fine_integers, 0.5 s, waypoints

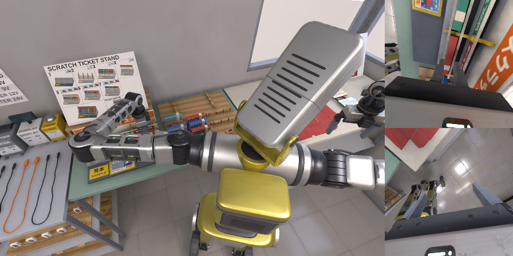R 285 -373 277, 0 0 -100, 0 -100 0, 110. L 276 489 124, 1 0 -100, 85 52 1, 22. Base. Camera -286 97 852, 64 16 -75, 20 -98 -3
28542,-37258,27685,31415,-3,2,11000,27579,48893,12396,15350,27351,45,2241,0,0,0

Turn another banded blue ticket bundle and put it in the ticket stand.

28558,-37273,27673,31417,-3,-2,11000,33786,38987,13145,15717,27183,-63,2241,-4,-3,-1
